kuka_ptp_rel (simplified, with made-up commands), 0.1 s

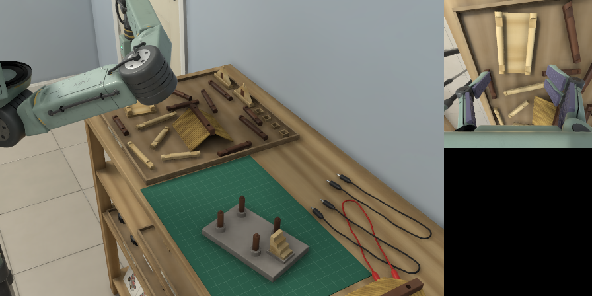R joints 44 111 -73 119 -64 94 -5, 586 137 86, -1 -1 -100, 100 -10 -1, 98. Torso joints 590. Base. Camera 159 -1139 779, 39 73 -56, 88 -47 1

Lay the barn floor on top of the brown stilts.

PTP_REL {A1 -1.95, A2 0.15, A3 -1.28, A4 -0.38, A5 -0.41, A6 -0.93, A7 1.82}
